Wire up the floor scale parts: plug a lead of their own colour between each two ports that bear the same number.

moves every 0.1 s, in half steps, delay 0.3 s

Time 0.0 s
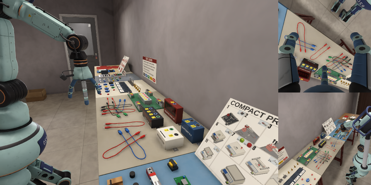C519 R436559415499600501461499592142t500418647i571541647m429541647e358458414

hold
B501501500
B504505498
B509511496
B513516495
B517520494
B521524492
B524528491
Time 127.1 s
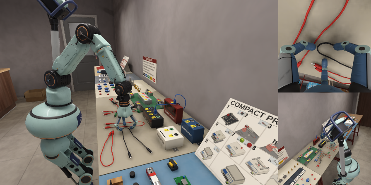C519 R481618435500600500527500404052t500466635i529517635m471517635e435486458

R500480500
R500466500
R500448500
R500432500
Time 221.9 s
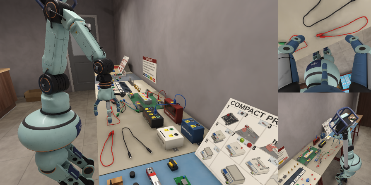C519 R461586419500600500433500426138t500425648i568539648m432539648e407461446

hold
R502488522500494498500t500512500i489494500m510494500
R503480548498484494500
R504482581500474494500t500510499m508495499
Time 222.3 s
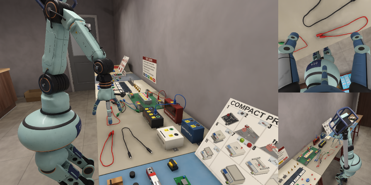C519 R461586419500600500433500426142t500418647i571541647m429541647e407461446

R508488609502464496500t500507499i492495499m508496499
R512496619504458498500t500506500i491495500m509495500
R511502621506458500500t500505500i491495500m510495500
R509506621506460502500t500506500i490494500m510494500
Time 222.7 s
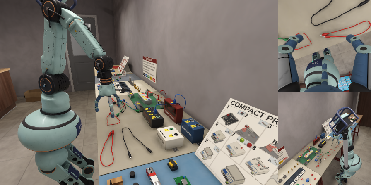C519 R462583433503600500445502417122t500431647i560535647m440535647e400459451

R511508623506460502500t500507500i491495500m509495500
R511510621506460500500t500508500i490494500m510494500
R509512621506460500500t500508500i490494500m510494500
R511514621506462502500t500508500i490494500m510494500
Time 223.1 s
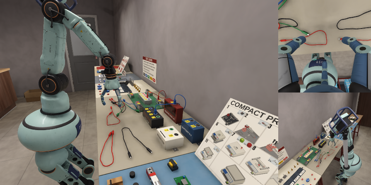C519 R464583459502600503474503404099t500439647i548528647m452528647e402460454

R511518621506466502500t500508500i490494500m510494500
R509520621506468500500t500509500i489494500m511494500
R509522623506470500500t500512500i489494500m511494500
R509524621506472500500t500512500i495497500m505497500
